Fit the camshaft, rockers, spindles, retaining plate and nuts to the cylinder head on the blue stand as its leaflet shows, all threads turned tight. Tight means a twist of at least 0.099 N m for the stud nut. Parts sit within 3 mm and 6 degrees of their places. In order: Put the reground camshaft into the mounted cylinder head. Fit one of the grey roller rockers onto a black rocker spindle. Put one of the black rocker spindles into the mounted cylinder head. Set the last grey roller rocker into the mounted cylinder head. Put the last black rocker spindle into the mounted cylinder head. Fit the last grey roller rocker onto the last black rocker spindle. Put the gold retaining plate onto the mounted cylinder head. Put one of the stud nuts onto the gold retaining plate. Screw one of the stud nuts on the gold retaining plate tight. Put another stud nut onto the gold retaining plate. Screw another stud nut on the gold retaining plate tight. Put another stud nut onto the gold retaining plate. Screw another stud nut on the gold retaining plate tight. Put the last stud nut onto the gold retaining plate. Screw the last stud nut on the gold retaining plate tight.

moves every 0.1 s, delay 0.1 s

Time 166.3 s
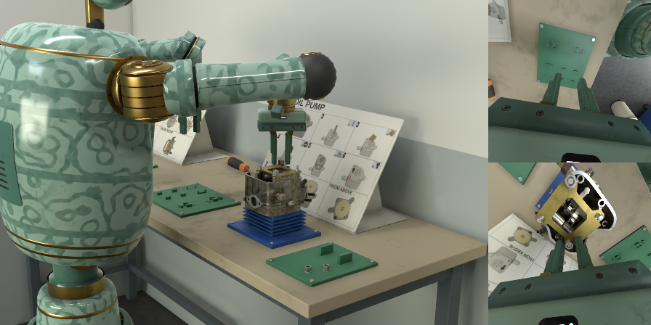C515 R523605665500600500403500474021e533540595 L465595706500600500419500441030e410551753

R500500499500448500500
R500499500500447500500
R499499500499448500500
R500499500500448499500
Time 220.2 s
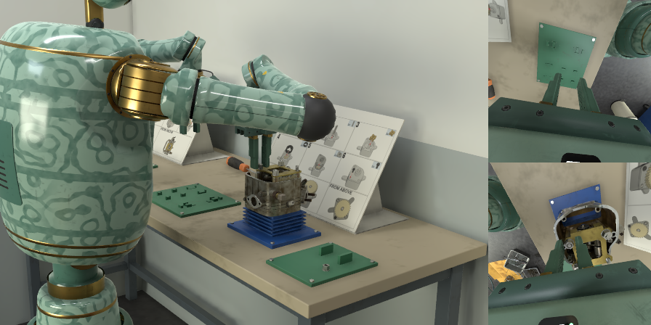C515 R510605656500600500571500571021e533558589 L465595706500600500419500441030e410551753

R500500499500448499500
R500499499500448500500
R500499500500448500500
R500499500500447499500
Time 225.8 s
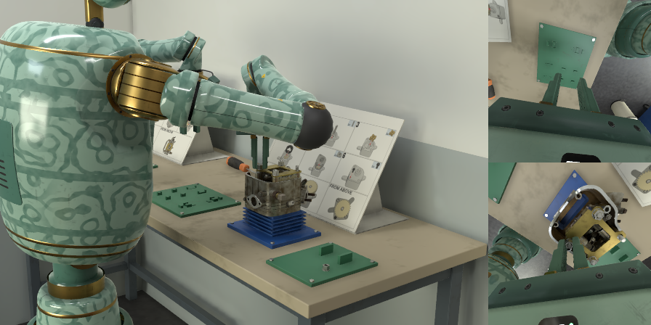C515 R510605656500600500599500485012e531566590 L465595706500600500419500441030e410550753

R499500500500514500500
hold
hold
R499500500500500500510
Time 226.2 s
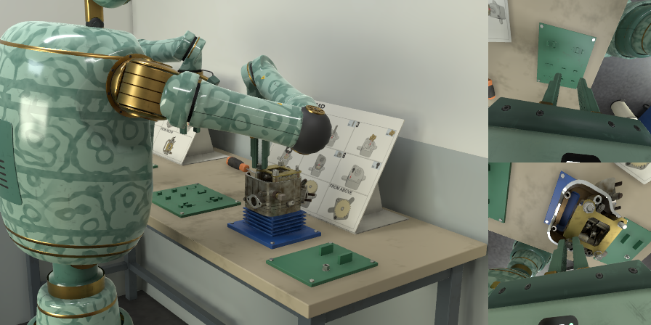C515 R510605656500600500596500473012e531567590 L465595706500600500419500441030e410550753

R499500500500500500509
hold
R500499500
R500499500500497500500
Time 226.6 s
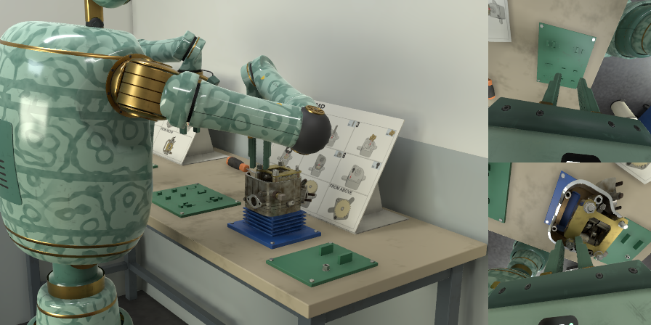C515 R510606656500600500596500473021e531567590 L465595706500600500419500441030e410551753

R500499500500488500500
R500499499500477500500
R500500499500465500500
R500500500500455500500
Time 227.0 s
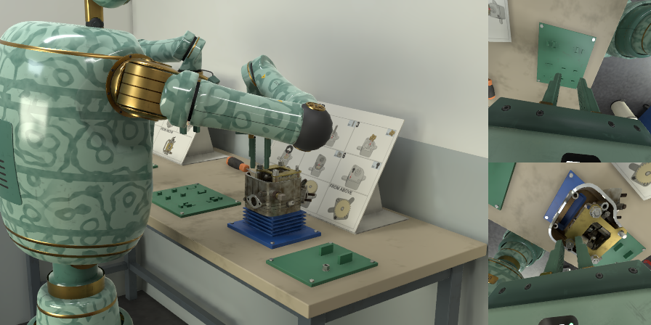C515 R510605656500600500600500506021e532564589 L465595706500600500419500441030e410550753

R499499500500451500500
R499499500500450499500
R500499499500450499500
R500499499500451500500
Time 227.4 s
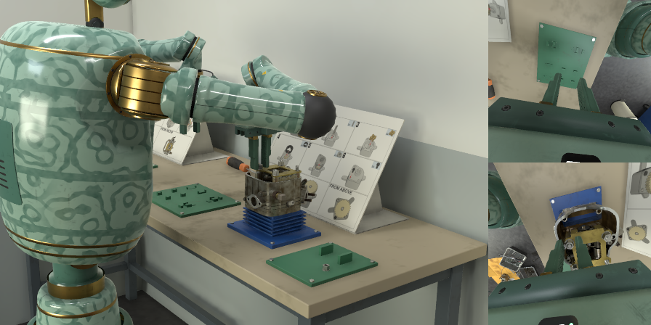C515 R510605656500600500568500573021e533558589 L465595706500600500419500441030e410550753

R500500500500451500500
R500500500500451500500
R499499500500451499500
R499499500500451499500
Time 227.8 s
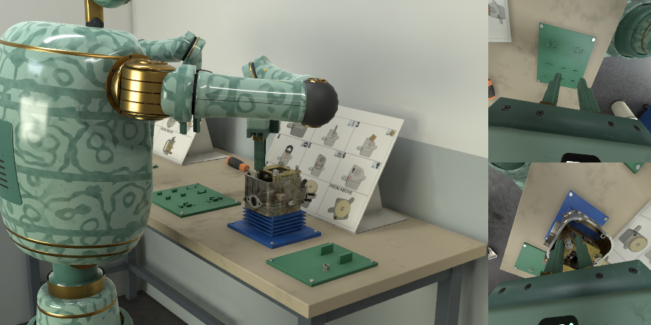C515 R510605656500600500499500600021e534552589 L465595706500600500419500441030e410550753

R500499499500450500500
R500500499500450500500
R500500500500451500500
R499499500500450499500
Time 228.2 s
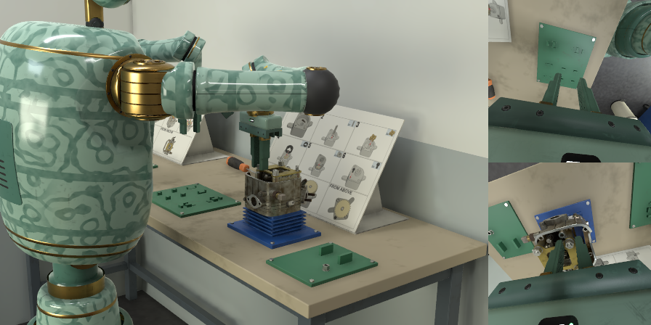C515 R510606656500600500430500572021e534547589 L465595706500600500419500441030e410550753

R499499500500450499500
R500499499499450500500
R500499499499450500500
R500500500500451500500
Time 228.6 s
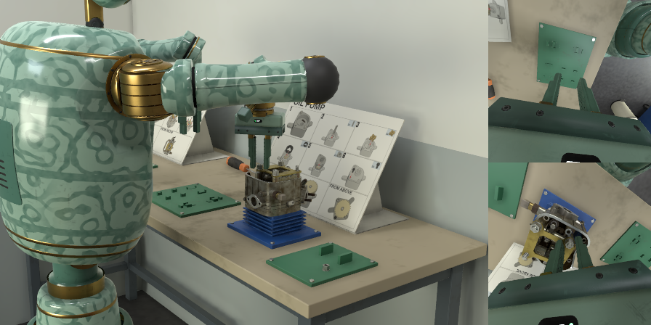C515 R510605656500600500400500503021e534541589 L465595706500600500419500441030e410550753

R500500500500451500500
R499499500500453500500
R499499500500462500500
R500499500500474500500
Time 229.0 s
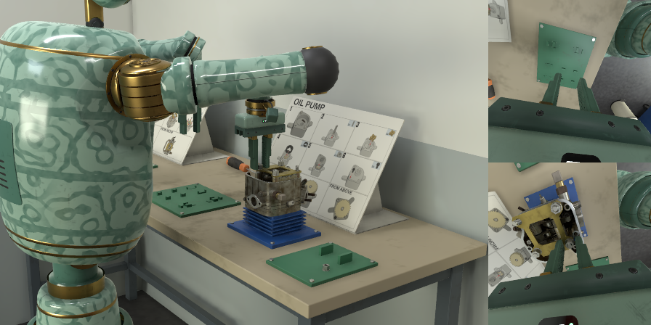C515 R510605656500600500420500440021e533538590 L465595706500600500419500441030e410550753

R500500499500486500500
hold
hold
R500499500500500500479
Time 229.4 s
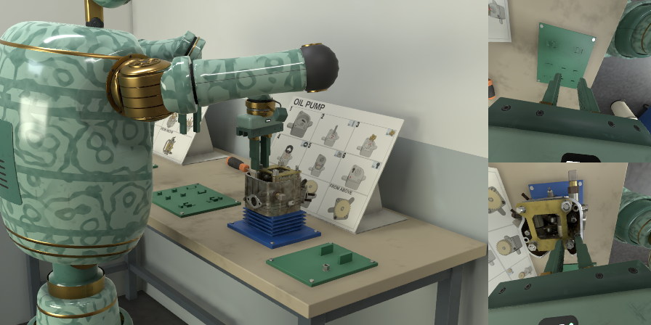C515 R510606656500600500428500430021e533537590 L465595706500600500419500441030e410550753

hold
hold
hold
R499499500500503500500
R499499500500513500500
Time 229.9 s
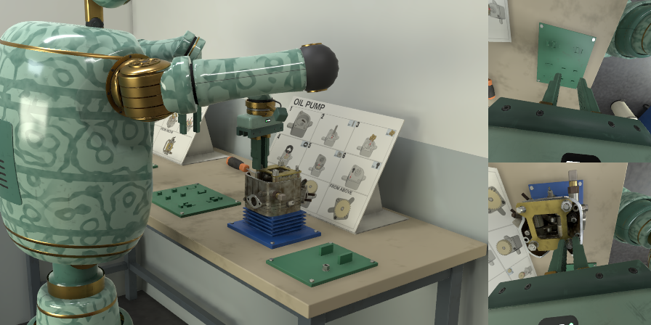C515 R510606656500600500427500431012e533537590 L465595706500600500419500441030e410550753

R499499500500524500500
R500499500500538500500
R500499500500547500500
R500499500501551500500
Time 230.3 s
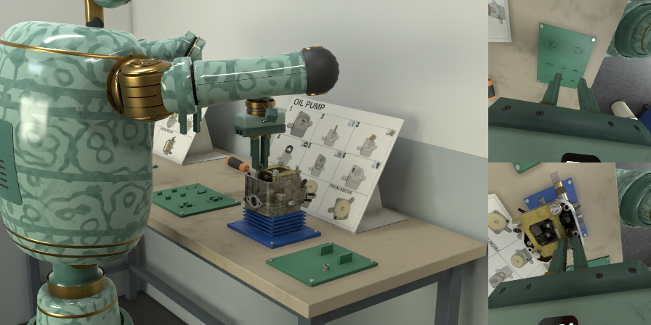C515 R510606656500600500405500469012e534540589 L465595706500600500419500441030e410550753

R499499500501553500500
R499499500501552500500e501515499
R499499500500552500500
R499499500500552500500
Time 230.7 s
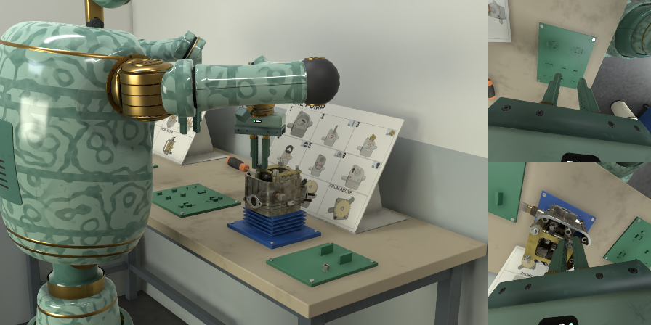C515 R510606656500600500411500546012e534546589 L465596706500600500419500441030e410551753

R499499500501552500500
R499499500501552500500
R499499500501552501500
R499499500501552501500
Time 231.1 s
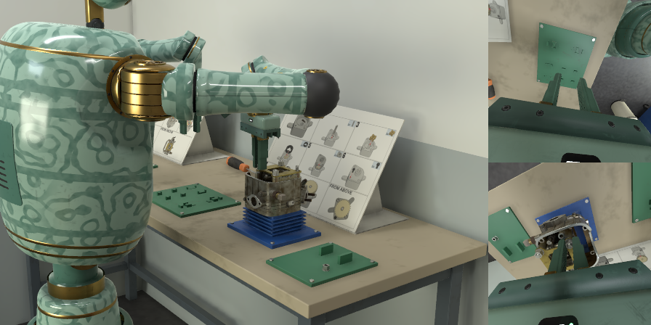C515 R510606656500600500481500598012e534551589 L465595706500600500419500441030e410551753

R499499500500552501500
R499499500500552500500
R499499500501552500500
R499499500501553500500
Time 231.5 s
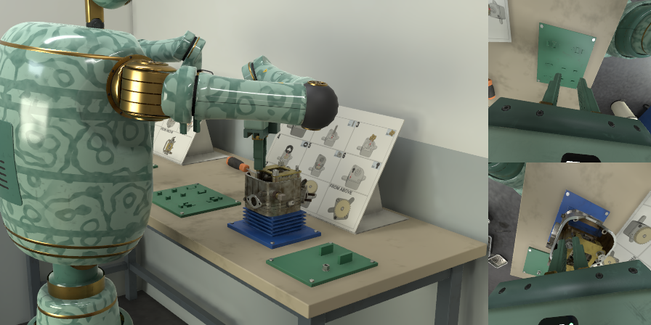C515 R510606656500600500549500587012e533557589 L465595706500600500419500441030e410551753

R499499500501550501500
R499499500501540501500
R499499500500530501500
R499499500500522500500
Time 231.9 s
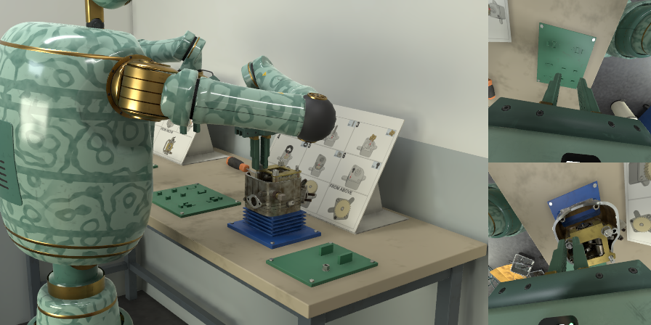C515 R510606656500600500593500538012e533562589 L465595706500600500419500441030e410551753

R499499500500516500500
R499499500500509500500
hold
hold
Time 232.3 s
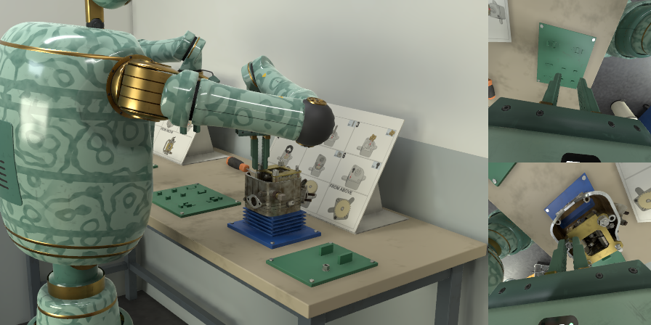C515 R510606656500600500598500519012e532563589 L465595706500600500419500441030e410551753

hold
R499499500500500500510
hold
hold
